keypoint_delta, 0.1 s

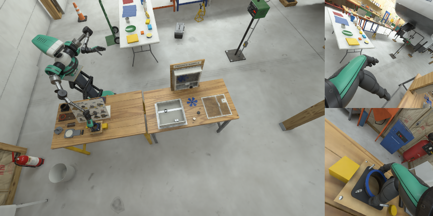R -960 1690 610, -1 100 -1, 16 -1 -99, 89, tips 15 -4 124, 23 100 125, 6 100 125, -10 40 65, -22 39 59. L -830 1273 1455, 86 46 -21, -19 -10 -98, 96, tips 15 12 123, 21 -106 124, 4 -106 125, -13 -107 122, -28 -104 102. Base. Camera 1757, -6 89 45, 100 7 0

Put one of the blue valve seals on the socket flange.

R499502501502501495500501504t499501500i500499500m500499500r500500500l500500500 B500500500
